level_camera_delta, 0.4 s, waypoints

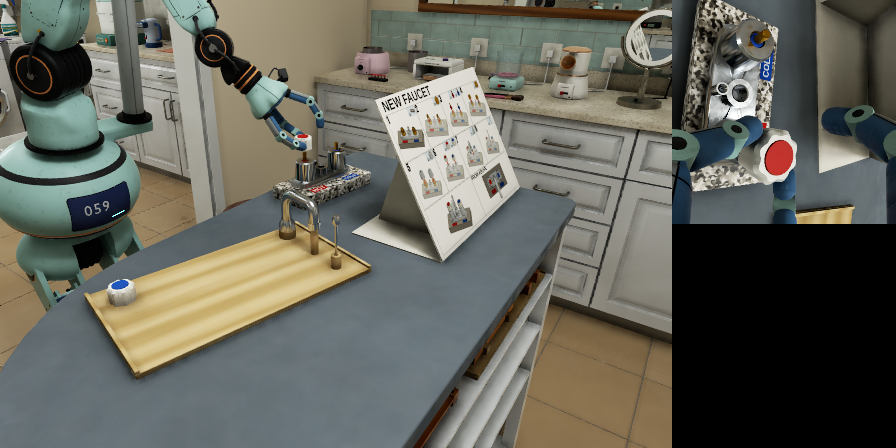R -66 310 1048, 70 72 2, 38 -35 -86, 48, tips 0 -26 147, 34 19 147, -27 16 148. Camera 1292, 0 45 89, 100 0 0

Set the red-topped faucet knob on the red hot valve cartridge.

R502502501498502500485t500508497i499500500m508489496
